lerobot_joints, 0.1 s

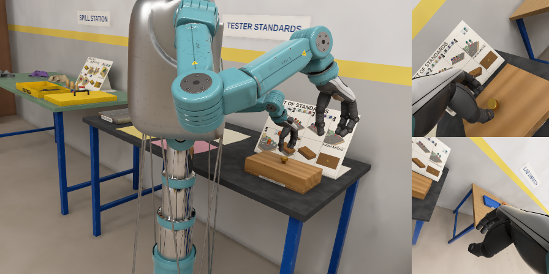R joints -5 59 17 133 60 -81 18, 365 -355 352, 0 0 -100, 98 22 0, 37, tips 15 21 125, 21 73 126, 4 73 126. L joints 15 7 -38 97 -23 -94 72, 429 144 136, 0 2 -100, -78 -62 -1, 50, tips 15 -14 124, 21 -79 125, 4 -79 126. Torso joints 529. Base. Camera 15 -1093 548, 6 95 -30, 100 -4 8
{"right_j1.pos": -5.4, "right_j2.pos": 59.1, "right_j3.pos": 16.6, "right_j4.pos": 132.7, "right_j5.pos": 59.8, "right_j6.pos": -81.2, "right_j7.pos": 17.6, "right_grip.pos": 39, "right_thumb_x.pos": 14.9, "right_thumb_y.pos": 20.9, "right_thumb_z.pos": 124.8, "right_index_x.pos": 21.2, "right_index_y.pos": 73.0, "right_index_z.pos": 125.8, "right_middle_x.pos": 4.1, "right_middle_y.pos": 73.5, "right_middle_z.pos": 125.5, "left_j1.pos": 15.0, "left_j2.pos": 7.2, "left_j3.pos": -38.4, "left_j4.pos": 96.9, "left_j5.pos": -22.5, "left_j6.pos": -94.2, "left_j7.pos": 72.5, "left_grip.pos": 52, "left_thumb_x.pos": 14.7, "left_thumb_y.pos": -14.3, "left_thumb_z.pos": 124.3, "left_index_x.pos": 21.0, "left_index_y.pos": -78.9, "left_index_z.pos": 125.3, "left_middle_x.pos": 4.3, "left_middle_y.pos": -79.2, "left_middle_z.pos": 125.7, "t1.pos": 529.3, "forward.pos": 0.0, "left.pos": 0.0, "turn_left.pos": 0.0}

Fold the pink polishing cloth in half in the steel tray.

{"right_j1.pos": -1.3, "right_j2.pos": 59.9, "right_j3.pos": 11.5, "right_j4.pos": 131.6, "right_j5.pos": 60.3, "right_j6.pos": -80.0, "right_j7.pos": 16.8, "right_grip.pos": 52, "right_thumb_x.pos": 15.0, "right_thumb_y.pos": 14.6, "right_thumb_z.pos": 124.8, "right_index_x.pos": 21.2, "right_index_y.pos": 79.1, "right_index_z.pos": 125.8, "right_middle_x.pos": 4.1, "right_middle_y.pos": 79.6, "right_middle_z.pos": 125.5, "left_j1.pos": 15.0, "left_j2.pos": 9.8, "left_j3.pos": -40.5, "left_j4.pos": 100.8, "left_j5.pos": -19.1, "left_j6.pos": -93.2, "left_j7.pos": 68.6, "left_grip.pos": 52, "left_thumb_x.pos": 14.8, "left_thumb_y.pos": -14.2, "left_thumb_z.pos": 124.3, "left_index_x.pos": 20.9, "left_index_y.pos": -79.0, "left_index_z.pos": 125.3, "left_middle_x.pos": 4.3, "left_middle_y.pos": -79.0, "left_middle_z.pos": 125.7, "t1.pos": 528.5, "forward.pos": 0.0, "left.pos": -0.2, "turn_left.pos": 0.0}
